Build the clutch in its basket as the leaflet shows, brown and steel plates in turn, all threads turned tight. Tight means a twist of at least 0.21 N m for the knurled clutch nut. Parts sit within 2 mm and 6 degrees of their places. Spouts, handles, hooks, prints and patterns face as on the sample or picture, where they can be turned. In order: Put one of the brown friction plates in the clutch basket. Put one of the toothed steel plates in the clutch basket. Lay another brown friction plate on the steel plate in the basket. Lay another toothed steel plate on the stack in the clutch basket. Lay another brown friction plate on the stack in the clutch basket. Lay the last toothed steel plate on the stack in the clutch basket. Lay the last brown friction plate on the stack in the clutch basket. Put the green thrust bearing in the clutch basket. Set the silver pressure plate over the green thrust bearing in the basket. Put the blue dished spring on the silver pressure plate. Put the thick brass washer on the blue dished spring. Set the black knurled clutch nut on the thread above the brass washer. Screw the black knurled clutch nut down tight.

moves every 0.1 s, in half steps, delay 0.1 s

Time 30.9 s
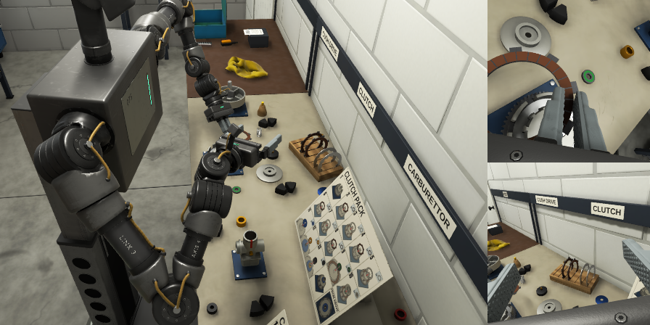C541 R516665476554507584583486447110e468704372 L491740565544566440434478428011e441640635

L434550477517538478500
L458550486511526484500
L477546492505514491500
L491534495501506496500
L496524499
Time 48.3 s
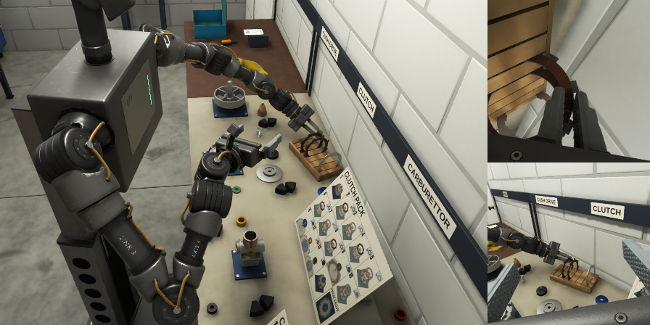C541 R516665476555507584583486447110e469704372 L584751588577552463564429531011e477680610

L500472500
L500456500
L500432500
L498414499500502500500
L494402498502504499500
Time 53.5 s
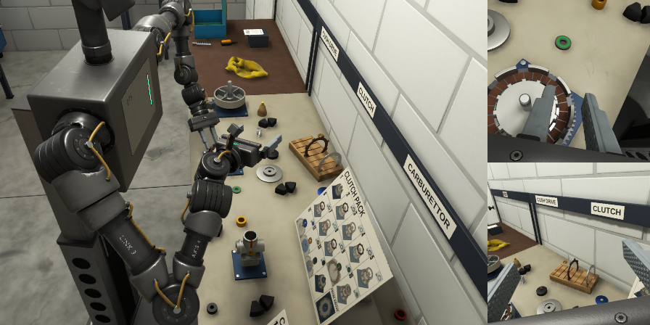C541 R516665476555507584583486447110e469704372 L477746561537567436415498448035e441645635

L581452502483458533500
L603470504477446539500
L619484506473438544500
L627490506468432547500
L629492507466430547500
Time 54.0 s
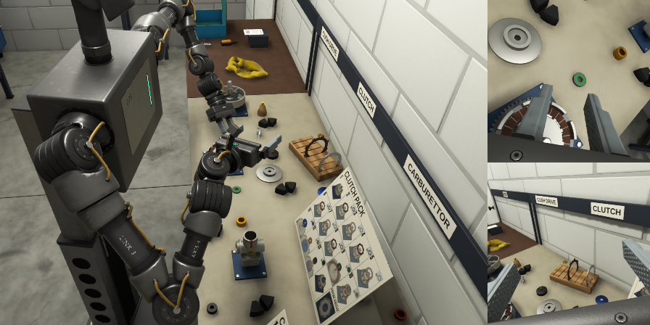C541 R516665476555507584583486447110e469704372 L498736561542568440444467424035e442641635

L631492506467428545500
L629492505465430544500
L629492505463430542500
L629492505461428541500
L629492505461428541500
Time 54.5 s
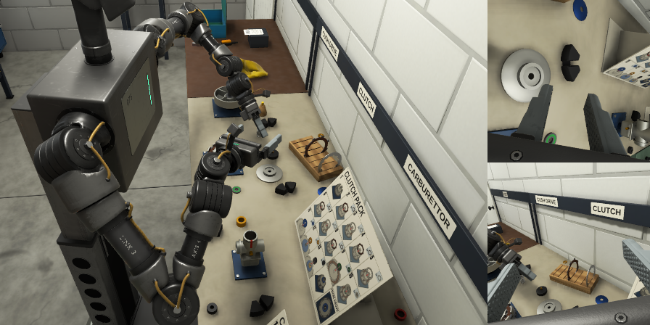C541 R516665476555507584583486447110e469704372 L529734563549569447510435425035e452653632

L629492505460428539500e570544464
L627492505459430536500
L627492505457430536500
L627492506455430533500
L623494505456432531500
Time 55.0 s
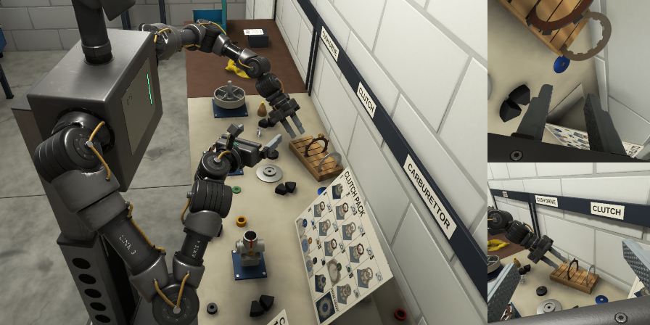C541 R516665476555507583583486447110e468704372 L561733564556569454565429472035e469665622

L610506506461440529500
L595518504464448523500
L572530503472460517500
L549540503482470512500
L528544504490482506500
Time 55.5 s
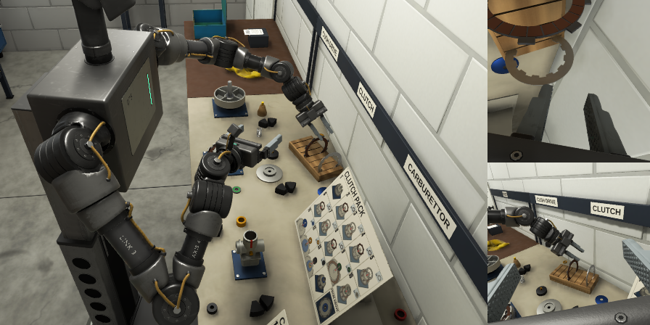C541 R516665476555507583583486447110e468704372 L586735565561568460579446529035e485673608

L512544501
L504534501
L500524500
L500512500500498500500
hold
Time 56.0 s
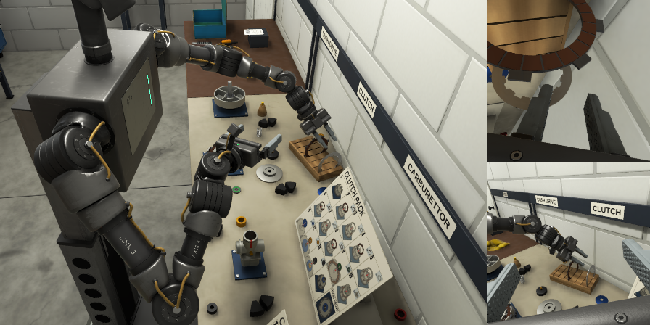C541 R516665476555507584583486447110e468704372 L590744565562568461578450537035e488678602

hold
hold
L503506497
L510512494
L520524487
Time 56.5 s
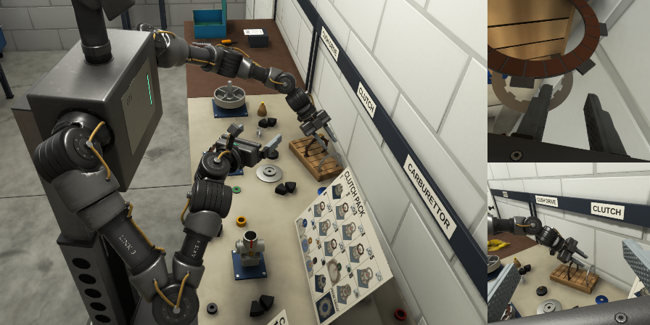C541 R516665476555507584583486447110e468704372 L591745565562568462578450538035e488679601

L530532483
L534536476500502500500
L533536478
L526528482
L517518490
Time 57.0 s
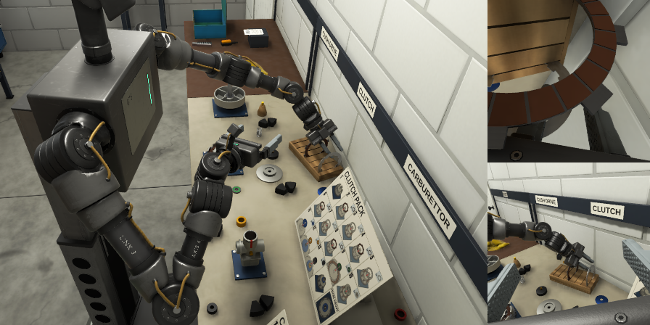C541 R516665476555507583583486447110e468704372 L598753560562568461578450537035e496681591

L507510496
hold
hold
L500498500500500500473
hold
hold
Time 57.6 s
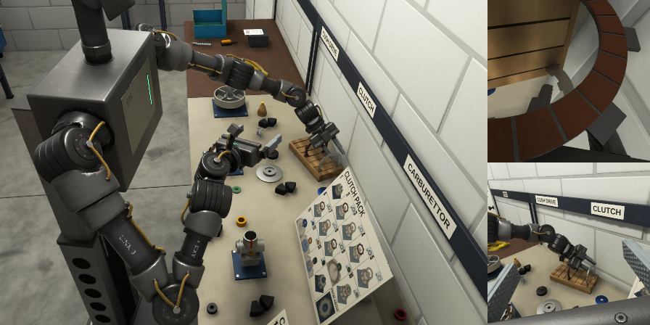C541 R516665476555507584583486447110e468704372 L599755560562568461578450537035e499682586

hold
hold
hold
L499500502500500500494
hold
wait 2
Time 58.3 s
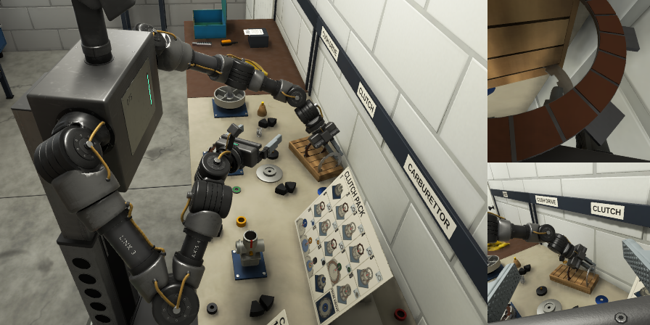C541 R516665476555507584583486447110e468704372 L599755560562568461578450537014e499682586

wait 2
L500494500
L500488500
L500472500
L498456499
L498434499
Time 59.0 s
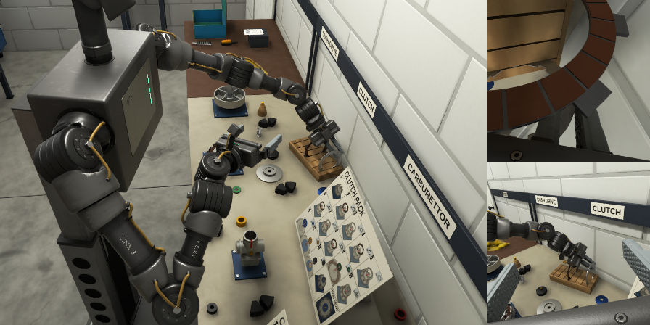C541 R516665476554507584583486447110e468704372 L600752560562568461578450537014e498681587

L498418499
L495404496502502499500
L488404490505504497500e487456548
L472416482510510494500
L454438472515516490500
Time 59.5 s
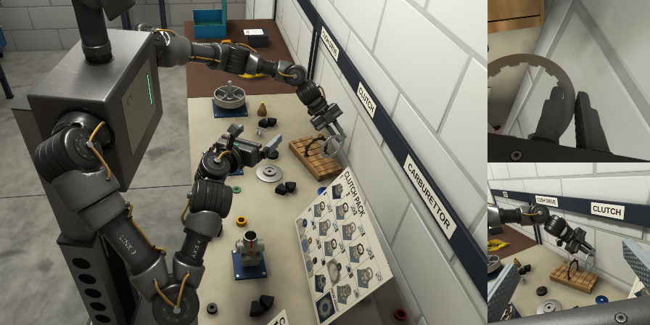C541 R516665476554507584583486447110e468704372 L598731559563568462578448535014e495673598

L433466458523526484500
L416488450531532480500
L404506444536536477500
L394516441538538475500
L387520443541540474500
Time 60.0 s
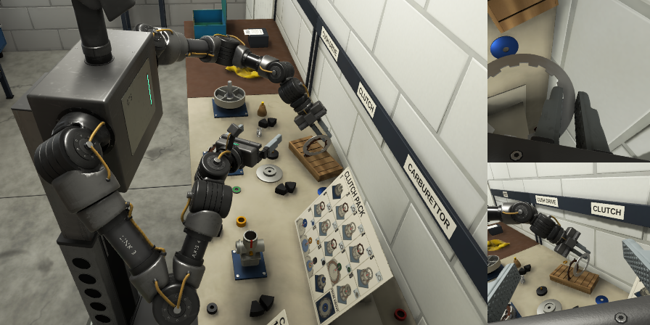C541 R516665476554507584583486447110e469704372 L579726548564567464573432502014e486670609

L385520449542542475500
L385520459545542473500
L386522470547542474500
L388526485549546472500
L398526502552548471500
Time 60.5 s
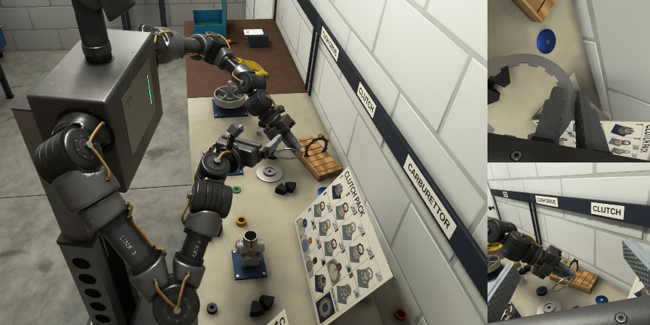C541 R516665476554507584583486447110e469704372 L552731538567566466549426453014e474672616

L406526524557550468500
L410526539559550469500
L410524547556548470500
L405522548551544473500
L395520541546538476500e437480526
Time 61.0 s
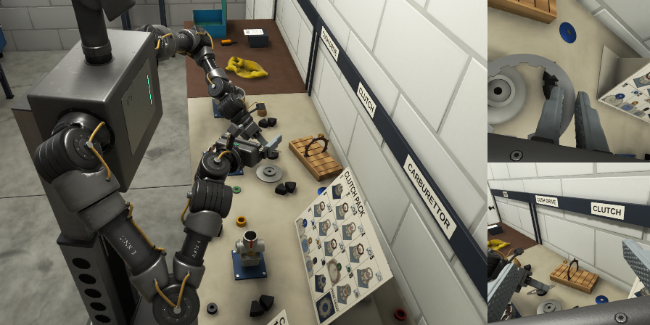C541 R516665476554507584583486447110e469704372 L529737546570564468505452413014e458671625

L389518533539532480500
L383514525534528483500
L380514522534526483500
L386516522532524484500
L393524520529522485500
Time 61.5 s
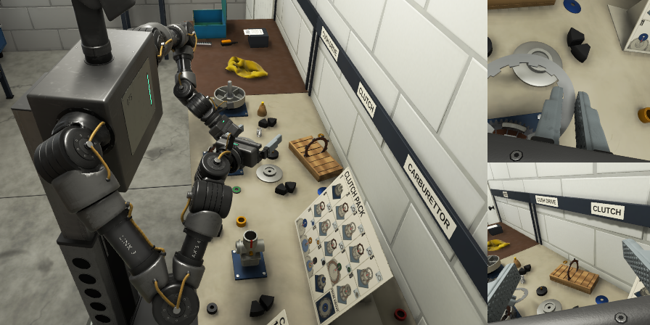C541 R516665476554507584583486447110e468704372 L501741553572563470475482405014e443667630

L414534517522518488500
L434542513517512490500
L459546507512508495500
L477544502507504498500
L492534500
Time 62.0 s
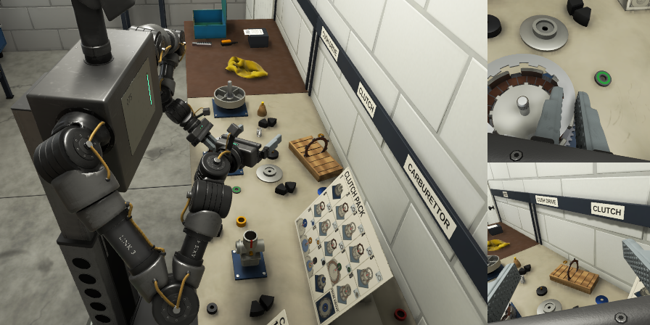C541 R516665476554507584583486447110e468704372 L483750557573562471463500407014e433673629

L498524499
L500512500
hold
hold
L500502500
L498506499501502498500
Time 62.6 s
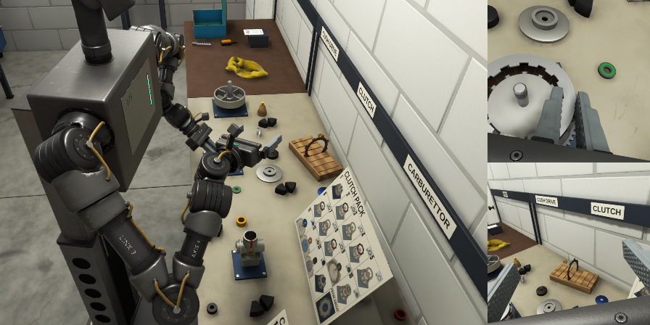C541 R516665476555507584583486447110e468704372 L483754557573562471463500407014e433676627

L498508501
L498508501501502498513
L500504500501500498500
hold
hold
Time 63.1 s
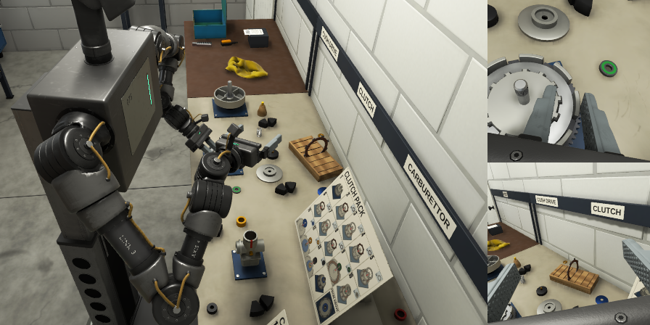C541 R516665476554507584583486447110e468704372 L483756557574561470462501408027e432677627

hold
hold
L500490500
L500478500
L504460501498498499500
L511448505496496501504
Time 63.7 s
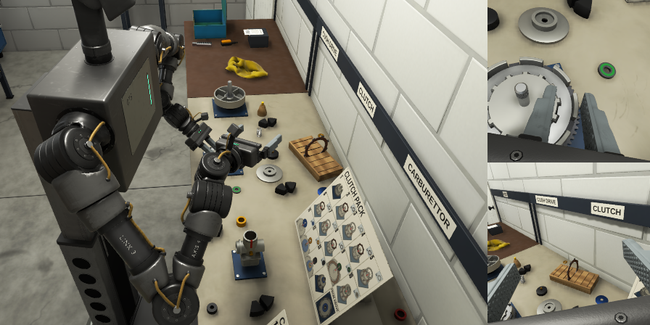C541 R516665476555507584583486447110e468704372 L482753557574561471462501407027e432676627

L525440513489492503500
L544440521482488505500
L568452532473480509500
L586466541466474511500
L602482545458468515500
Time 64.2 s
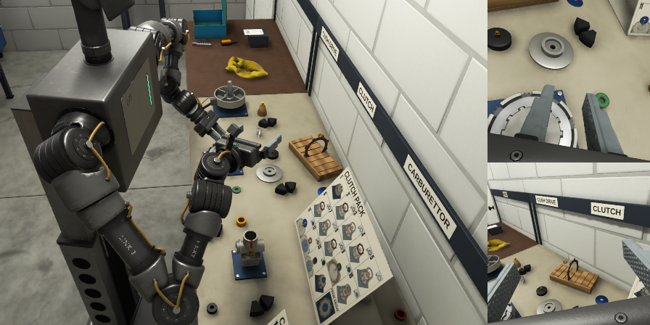C541 R516665476555507584583486447110e468704372 L493740562574560470473486405031e437663632

L610490545450464517500
L611494540442460521500
L613492534438456522500
L613492526435454525500
L614492522432452527500
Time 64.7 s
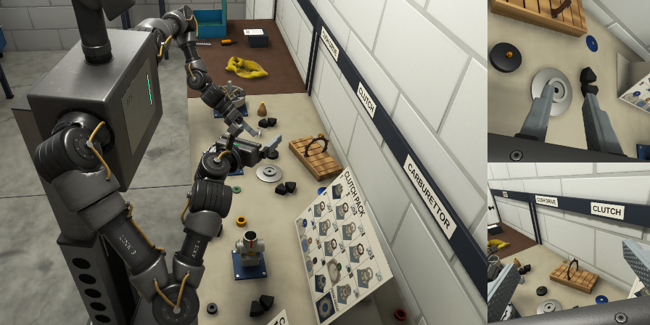C541 R516665476555507584583486447110e468704372 L519738571575558467508444418031e443654633

L616494524430452526500
L617494529432452527500e539526486
L617494533434454527500
L621492536437456526500
L618496537437458526500
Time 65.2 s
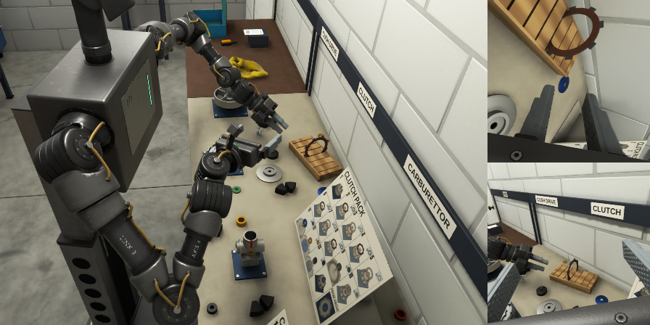C541 R516665476555507584583486447110e469704372 L548737578576555465547417470031e452660630

L613498536439460524500
L601506532446466522500
L584514528457472519500
L559522519470480512500
L540524513479484509500
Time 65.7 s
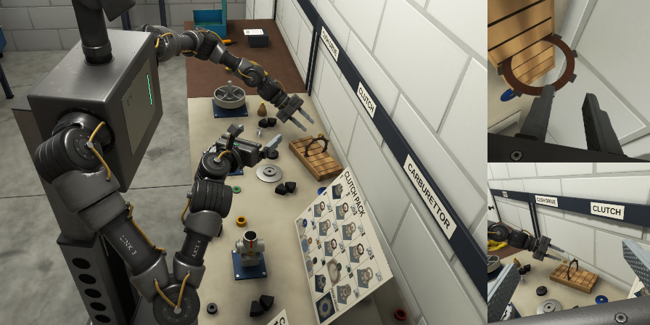C541 R516665476555507583583486447110e469704372 L573738585576553462563426522031e464671622

L519524507
L507518504
L500512500
L500504500500500500500
hold
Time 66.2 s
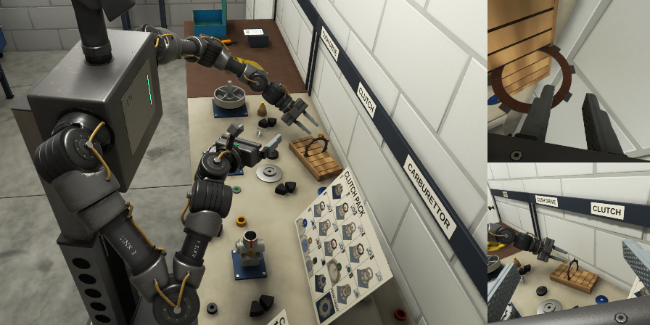C541 R516665476555507584583486447110e469704372 L577743587577552463564429531031e468676618

hold
L505504497
L512508493
L525518486
L535524481
L541530480
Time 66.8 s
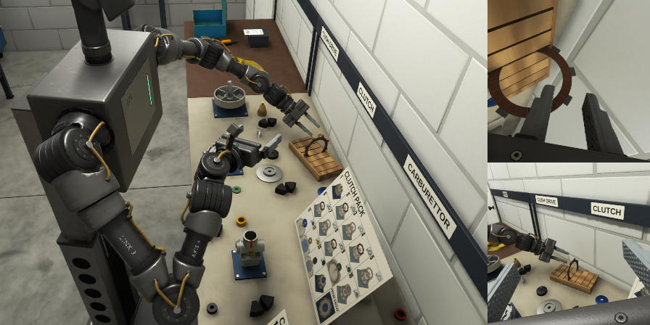C541 R516665476555507584583486447110e469704372 L579744586576552462564429531031e470678616

L541528480
L533522484
L522514489
hold
hold
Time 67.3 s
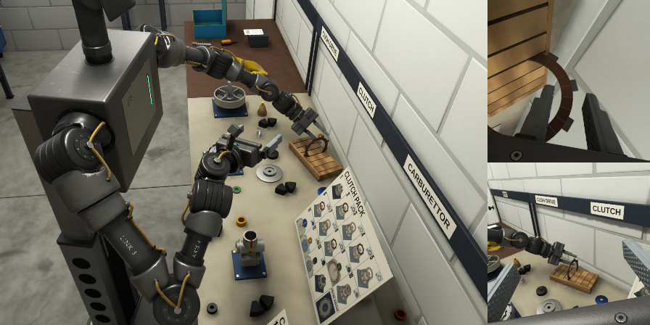C541 R516665476555507584583486447110e469704372 L588750581576552462564429531031e478683607

hold
L500500500500500500475
hold
hold
hold
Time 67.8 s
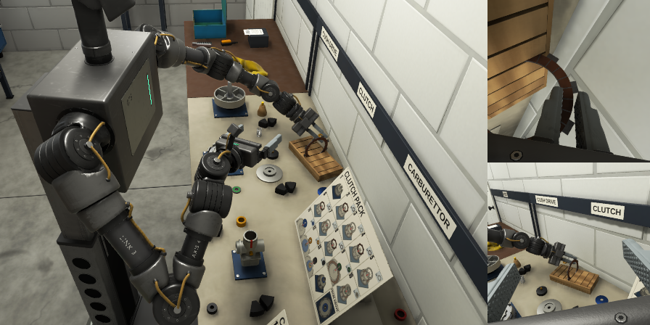C541 R516665476555507584583486447110e469704372 L588751581576552462564429531012e479683607

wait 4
L500494500
L500486500
L500468500
L498452499
L500430500
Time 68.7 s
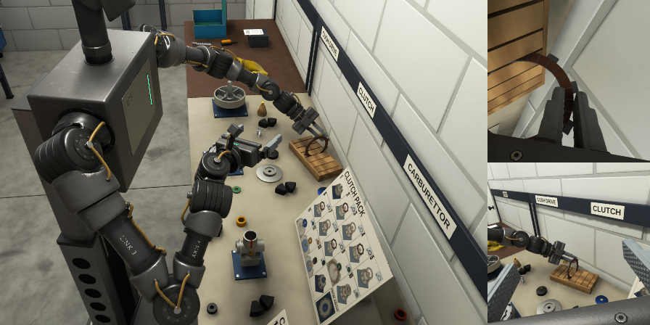C541 R516665476555507584583486447110e469704372 L588748581576553462564429531011e478682608

L498414499
L494400498502504499500
L484402498509508498500e482438541
L465422492518516495500e472440542
L441448488527524491500
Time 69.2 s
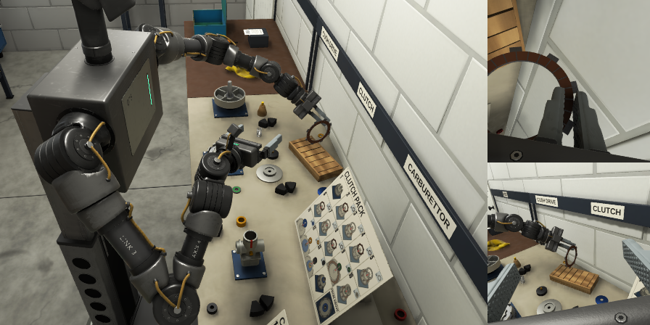C541 R516665476554507584583486447110e469704372 L587728581576553462564428528011e475671617

L416480483537538487500
L395502481546548484500
L382520477552554479500
L376526476553558475500
L374530475553560475500
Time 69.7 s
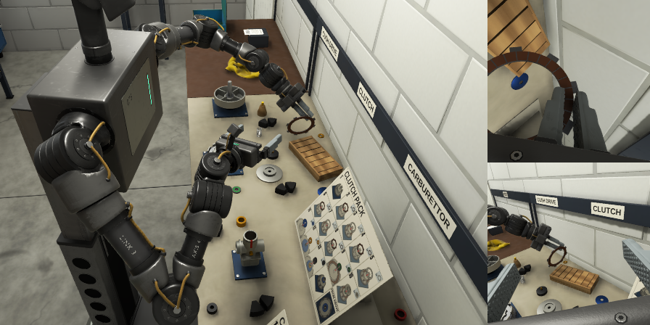C541 R516665476554507584583486447110e469704372 L566723577570557458556419483011e463659627

L374530475551562475500
L372530475549562472500
L372528475548564470500
L374528475544564469500
L376528476542564468500
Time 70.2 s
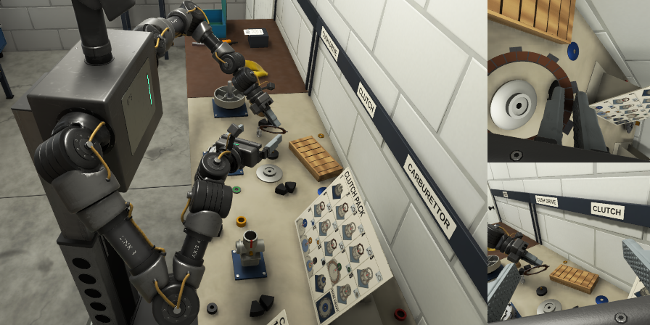C541 R516665476554507584583486447110e469704372 L535730571560563450515430430011e450650633

L374530475540566468500
L374528475539566465500
L374528475537566463500
L376528476536566462500
L380530477531564463500
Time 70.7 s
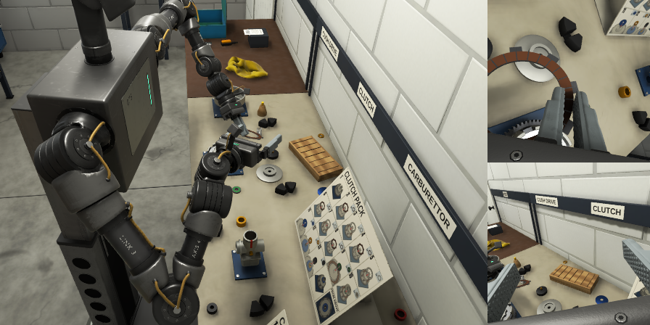C541 R516665476554507584583486447110e469704372 L505737566549566442456461419011e443642635

L386532478529560464500
L403540481523552469500
L425548485517540476500
L453552491511526484500
L474550495507514491500
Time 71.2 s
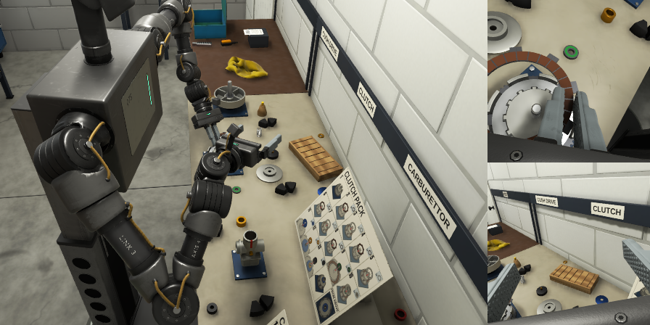C541 R516665476554507584583486447110e469704372 L479746561539567437417495444011e441645635

L490540497503506497500
L496528499
hold
L500504500
hold
